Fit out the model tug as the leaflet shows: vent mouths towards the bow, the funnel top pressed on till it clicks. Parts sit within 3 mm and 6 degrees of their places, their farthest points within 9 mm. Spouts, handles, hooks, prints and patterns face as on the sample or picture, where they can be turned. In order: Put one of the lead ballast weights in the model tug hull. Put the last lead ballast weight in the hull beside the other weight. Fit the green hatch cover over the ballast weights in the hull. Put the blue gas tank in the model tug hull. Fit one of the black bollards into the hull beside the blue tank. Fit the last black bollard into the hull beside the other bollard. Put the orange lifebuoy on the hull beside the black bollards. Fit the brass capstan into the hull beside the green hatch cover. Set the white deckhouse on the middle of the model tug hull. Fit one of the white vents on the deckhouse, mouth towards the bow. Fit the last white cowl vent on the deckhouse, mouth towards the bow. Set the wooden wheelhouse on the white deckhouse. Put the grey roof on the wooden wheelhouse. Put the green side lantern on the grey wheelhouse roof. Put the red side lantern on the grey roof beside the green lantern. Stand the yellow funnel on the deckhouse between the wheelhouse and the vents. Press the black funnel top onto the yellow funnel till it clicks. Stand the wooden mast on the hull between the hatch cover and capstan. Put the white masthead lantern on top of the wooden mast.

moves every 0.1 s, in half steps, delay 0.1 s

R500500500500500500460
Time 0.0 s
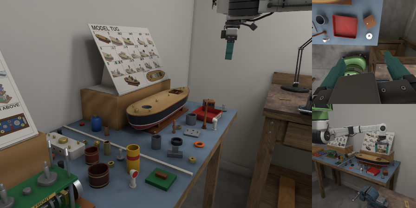C519 R587524500500600500532500595094e567474421

R497502495500502500460
R494506487500504500460
R484512473500510500500
R472520457500516500500
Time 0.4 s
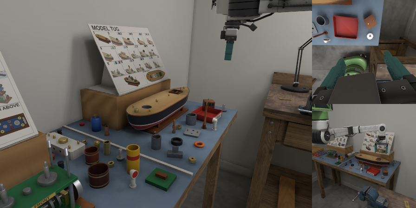C519 R585526498500600500535500594086e566475418

R459528440500522500460
R451536427500528500464e480518420
R447540417500532500500e482518408
R446540415500532500500e487522405
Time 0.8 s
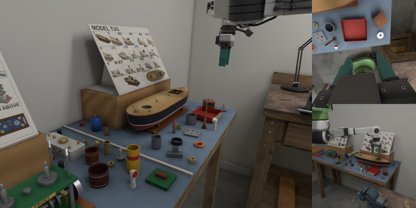C519 R576533483500600500552500585054e562479402

R444540414498532499500e492518409
R444540416498532499500
R444542416500532500500
R444542416500532500500
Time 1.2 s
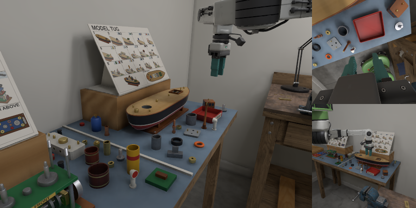C519 R564542465500600500571500571041e561484383

R444542414500532500500e510512419
R444540414500532500500e513510422
R444540414499532502500e516510425
R444540416499532502500e518512432
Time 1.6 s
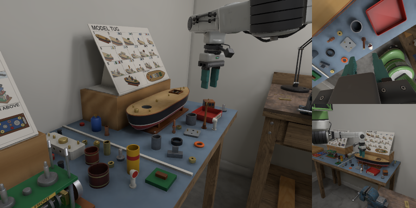C519 R552550447500600500585500552041e564487365

R444540416500532500500e520508435
R444542414500534500500
R446540415500534500500
R446540417500532500500
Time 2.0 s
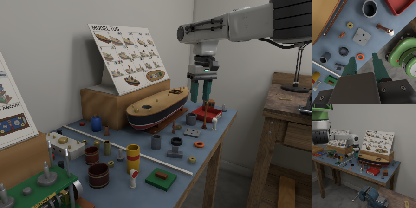C519 R540559429500600500595500530041e569489352

R444540416500532500500e520508458
R444542416499532502500e518506464
R446542417499532502500e519510468
R447544417500532500500e516516476
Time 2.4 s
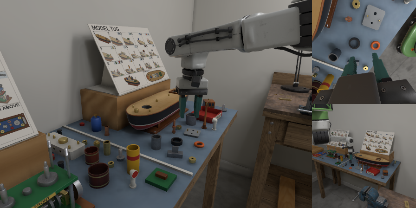C519 R528568412500600500600500508041e573492344

R453546427500528500500
R461544441499522502500
R475536462499516502500
R487528481
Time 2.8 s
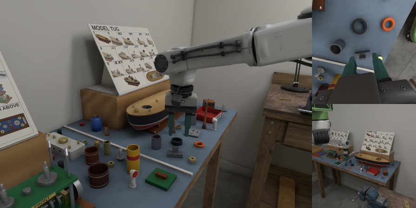C519 R520577399500600500600500491041e576496342

R496518492
R499506497500502500500
hold
hold
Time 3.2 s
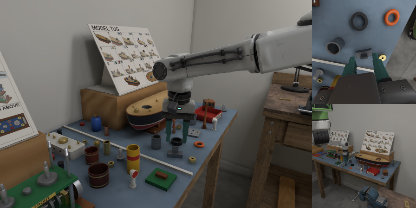C519 R519580398500600500599500489041e576497342

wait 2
R500504500
R500512500
R500520500497498501500
R500526500
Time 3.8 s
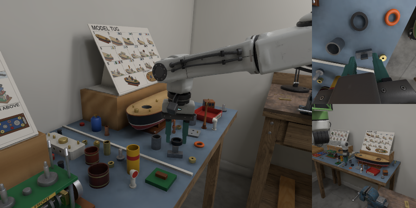C519 R519581398500600500599500489041e576498343

R499522502
R500514500
R500506500
hold
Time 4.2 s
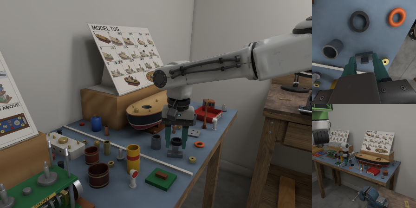C519 R519585398500600499600500490041e576500344

hold
R500500500500500500460
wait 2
R502498501
hold
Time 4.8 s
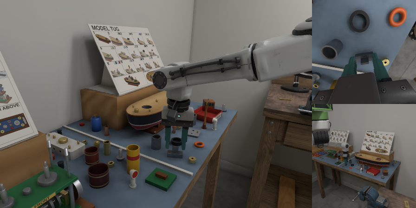C519 R519586398500600499600500490034e576501344

hold
hold
hold
hold
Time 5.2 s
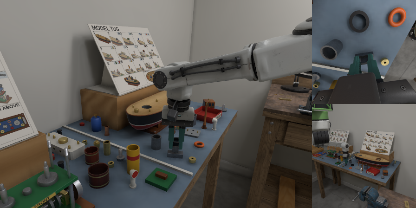C519 R519586398500600499600500490020e576500344

hold
R500490500
R503480503e497484495
R516466514500494500500e497478491
R534460526500488500500e501478485
R553458543500482500500e499482489
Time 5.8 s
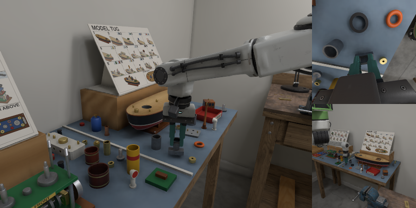C519 R522581400500600499600500493020e576497342

R570460557500476500500e500486494
R580466564501474498500e498492499
R582470565501474498500e496498507
R582472565501472498500e491498514
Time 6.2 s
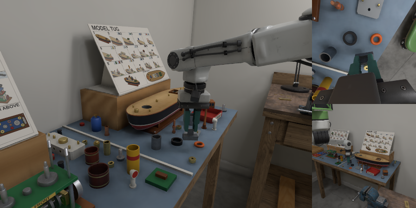C519 R536574412500600499600500510020e575495342

R584470566500472500500
R584470566500472500500
R584472566500472500500
R582472565501472498500
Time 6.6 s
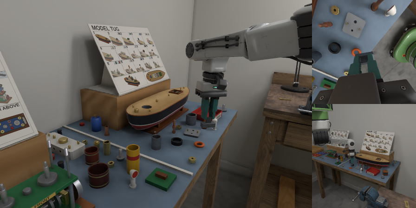C519 R554568425500600499596500530020e573496347

R582470565501472498500e482508547
R582470565500472500500e480504554
R583472568500472500500e479508563
R583472568500472500500e482512568
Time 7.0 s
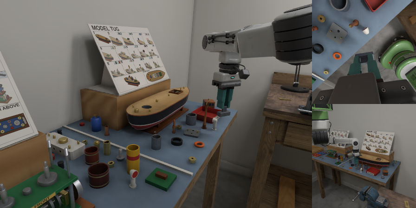C519 R571562439500600499588500548020e569498359

R584472566501472498500e484514573
R582470565500472500500e486512580
R582472565500472500500e489512589
R582470565500472500500e494512593
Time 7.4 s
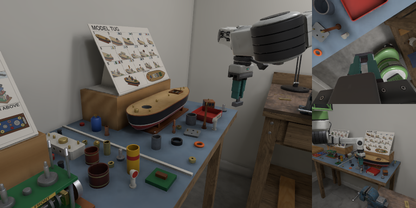C519 R588556453500600500576500565020e566500376

R582472565500472500500e498510596
R582472565502472501500e505508601
R582478563503474499500e505492601
R570486555501476498500e504478590
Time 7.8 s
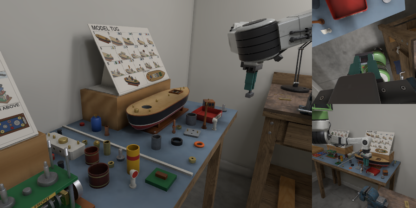C519 R605551467500600500562500579020e566501397

R556496546500480500500e509486575
R535506528500488500500e510498546
R518514515500494500500
hold
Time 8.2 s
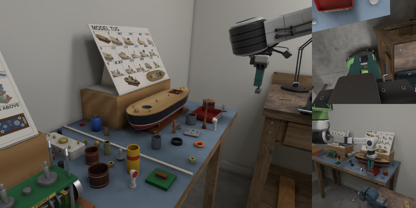C519 R615551475500600500552500586020e568500408

R502502501
hold
hold
B501500500
B503500500
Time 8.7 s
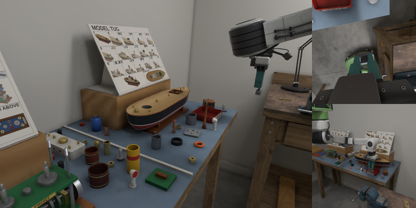C519 R616552475500600500551500586020e568500408

B507500500
B511500500
B515501500
B519501500
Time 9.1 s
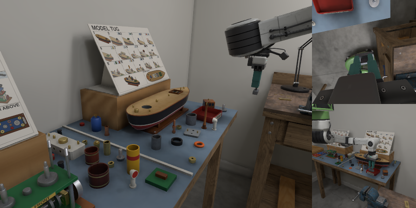C519 R611552477500600500551500586020e564500410

B522501500
B525501500
B527501500
B530501500
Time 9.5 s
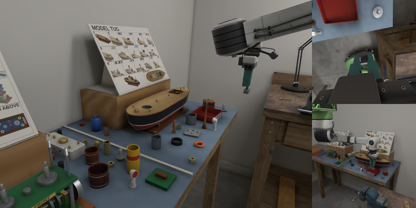C519 R601552480500600500551500586020e553500413

B533501500
B535501500
B536501500
B537501499
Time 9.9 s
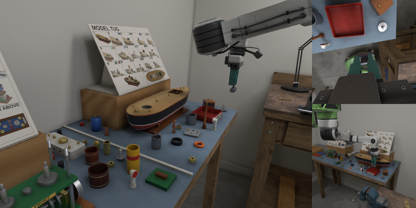C519 R586552484500600500551500586020e539500417

B539501499
B540502500
B539502500
B539501500
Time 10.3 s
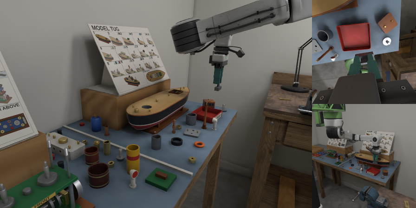C519 R570552489500600500551500586020e522500422

B539501500
B538501500
B536501500
B534501500
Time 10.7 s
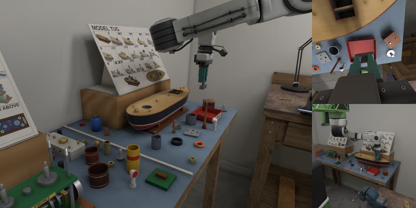C519 R554552494500600500551500586020e506500427

B532501499
B530501500
B528501500
B525501500
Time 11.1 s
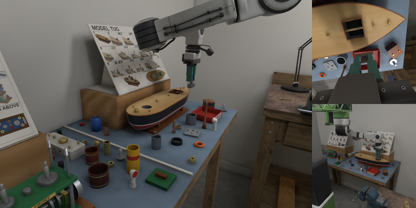C519 R541552498500600500551500586020e493500431

B522501500
B518501500
B515501500
B511500500
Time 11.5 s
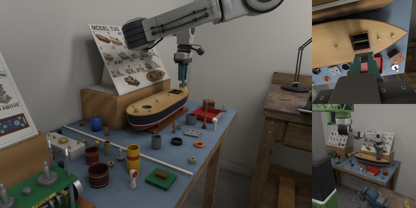C519 R533552500500600500551500586020e485500433

B507500500
B503500500
hold
hold
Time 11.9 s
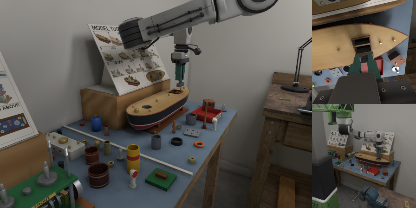C519 R531552501500600500551500586020e483500434

R494506500
R489514501
R491528501
R496538501
R500540500
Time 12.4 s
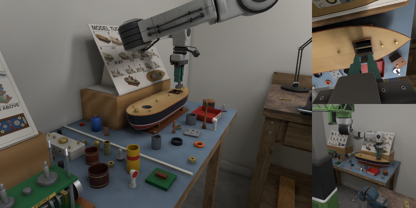C519 R529556501500600500552500586020e484503432

R500534500
R500530500
R500528500
R503524499
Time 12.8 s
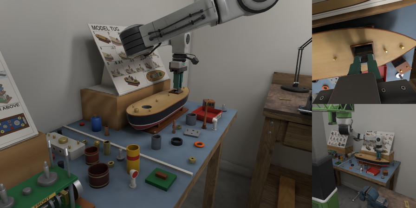C519 R529564501500600500551500586020e485507431

R502520501e501504498
hold
R500502500
hold
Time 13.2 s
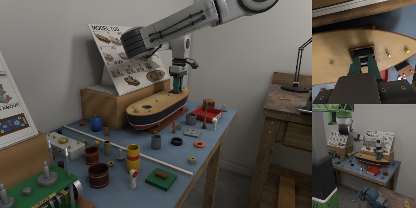C519 R529568501500600500552500586020e485507431

hold
R501500498500498500510
R503500499500498500505
hold
R502498501
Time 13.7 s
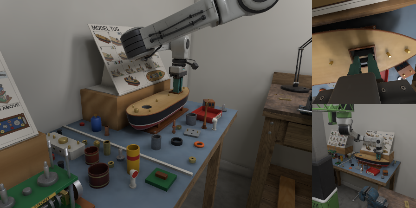C519 R530568501500600500551500586029e486508431

hold
hold
hold
hold
Re494484504
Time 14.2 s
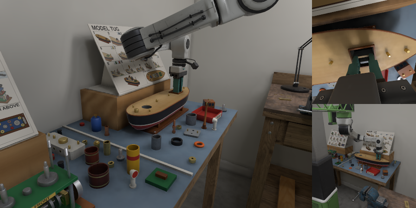C519 R529568501500600500551500586025e486508431

Re485458512
Re479436518
Re480426523
Re484426524
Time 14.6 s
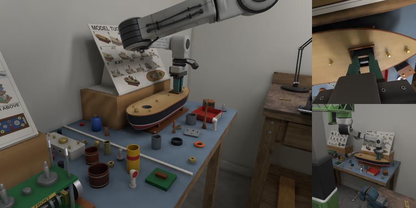C519 R529568501500600500551500586025e482496435

R500498500e489428526
Re493428527
Re497428528
Re503436530
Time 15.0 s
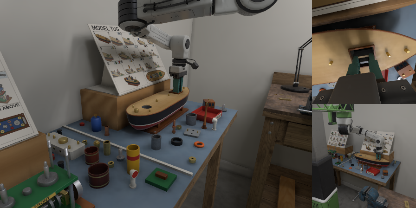C519 R529568501500600500551500586025e481481441

hold
hold
hold
R500492500
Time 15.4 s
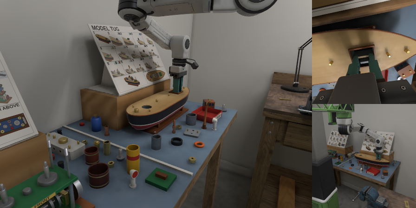C519 R529568501500600500551500586025e481477443

R500482500500500500516
R500470500
R500462500e494472498
R500466500
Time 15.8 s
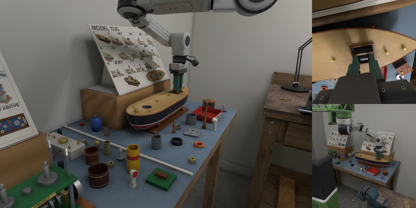C519 R529562501500600500551500586025e480473442

R500478500
R500490500
hold
R500498500
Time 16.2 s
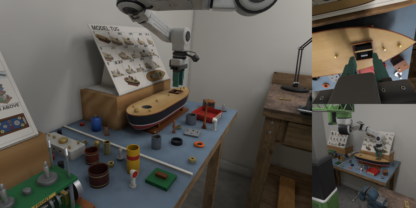C519 R529559501500600500551500586041e480471442

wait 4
B500500498
B500500491
B500501481
B499502471
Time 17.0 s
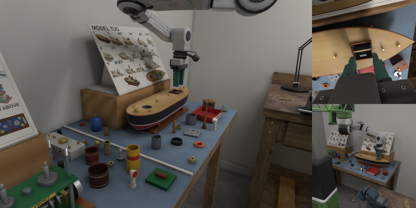C519 R532559503500600500552500585041e482471446

B499502463
B499502454
B498503446
B498504439
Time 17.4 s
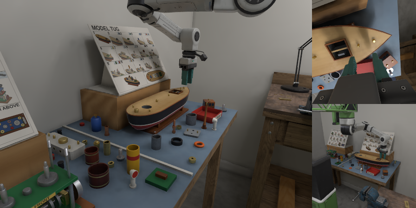C519 R547559516500600500563500578041e492471467

B498504433
B498503428
B498503425
B498504422
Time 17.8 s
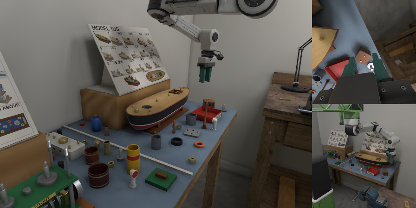C519 R577559532500600500578500563041e514471497

B498505421
B498504422
B498504423
B498504426
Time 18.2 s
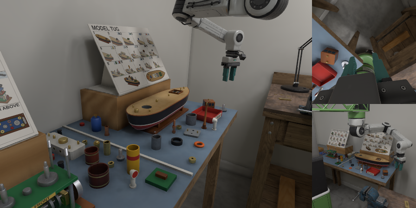C519 R615559542500600500590500543041e545471524

B498504430
B498503435
B498503441
B499503449
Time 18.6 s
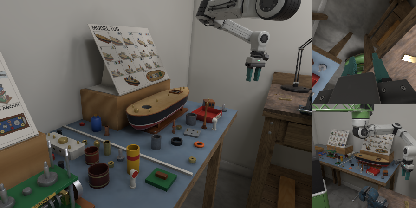C519 R648559544500600500597500523041e575471540

B499502457
B499502466
B499501475
B500501485
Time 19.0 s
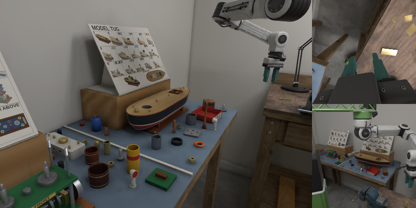C519 R668559541500600500599500510041e592471546

hold
hold
hold
R500500500
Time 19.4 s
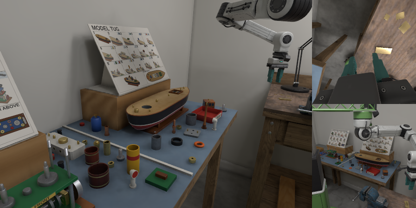C519 R670559541500600500600500509041e594471546

R491500503500496500500
R479502508502488501500
R459504516504478501500
R439506524506468502500
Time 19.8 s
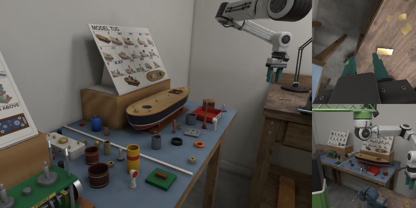C519 R667560542499600501599500515041e590471545

R418506532508456503500e431492473
R404508535508448503500e427488467
R396510539508446503500e428490463
R396510541509446505500e431490460
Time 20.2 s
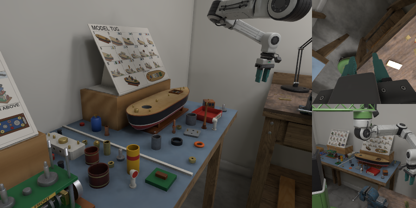C519 R650561549497600505589501546041e574469538

R396510541508444507500e435490460
R394510539506444506500e442492460
R394508539506446506500
R395510537506446508500
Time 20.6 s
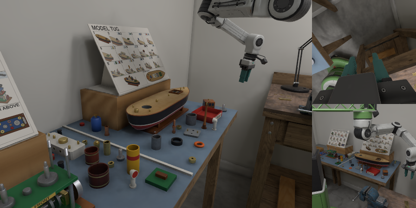C519 R627563557490599508564500577041e562468529

R395510537505444510500
R393510536503444509500e468500470
R393508536503446509500e473500474
R395508537503446509500e478504478
